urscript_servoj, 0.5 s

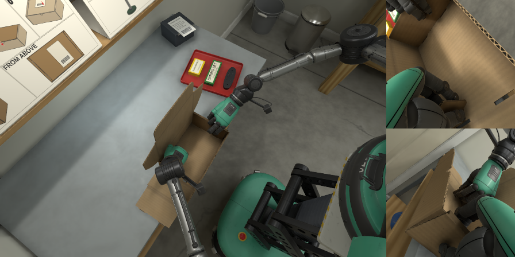R joints 61 48 -88 95 111 -26 -78, 464 -53 41, 30 24 -92, -2 97 25, 8, tips 17 34 123, 22 57 123, 5 58 122, -11 44 56, -22 42 51. L joints 43 40 -55 87 66 -59 -58, 513 149 20, 26 21 -94, -10 98 19, 0, tips 23 -39 125, 25 -52 124, 4 -45 120, -10 -43 56, -21 -42 51. Torso joints 314. Base. Camera 355 321 814, 20 -38 -90, -83 -55 5
servoj([1.0583, 0.8426, -1.5280, 1.6597, 1.9449, -0.4594, -1.3674]) # right
rq_move(234) # right
set_thumb([0.017, 0.034, 0.123]) # right
set_index([0.022, 0.057, 0.123]) # right
set_middle([0.005, 0.058, 0.122]) # right
set_ring([-0.011, 0.044, 0.056]) # right
set_little([-0.022, 0.042, 0.051]) # right
servoj([0.7559, 0.6916, -0.9564, 1.5255, 1.1503, -1.0349, -1.0068]) # left
rq_move(255) # left
set_thumb([0.023, -0.039, 0.125]) # left
set_index([0.025, -0.052, 0.124]) # left
set_middle([0.004, -0.045, 0.120]) # left
set_ring([-0.010, -0.043, 0.056]) # left
set_little([-0.021, -0.042, 0.051]) # left
set_torso([0.314])
set_base([0.000, 0.000, 0.0000])

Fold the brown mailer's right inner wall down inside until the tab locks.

servoj([0.9271, 0.8334, -1.3874, 1.6096, 2.1170, -0.4890, -1.5775]) # right
rq_move(255) # right
set_thumb([0.017, 0.038, 0.121]) # right
set_index([0.022, 0.056, 0.123]) # right
set_middle([0.006, 0.058, 0.122]) # right
set_ring([-0.010, 0.044, 0.057]) # right
servoj([0.7548, 0.6759, -0.9656, 1.4890, 1.1565, -1.0346, -1.0266]) # left
set_thumb([0.020, -0.074, 0.106]) # left
set_index([0.020, -0.038, 0.117]) # left
set_middle([0.005, -0.039, 0.117]) # left
set_ring([-0.010, -0.044, 0.056]) # left
set_little([-0.022, -0.042, 0.050]) # left
set_base([0.000, 0.000, -0.0001])
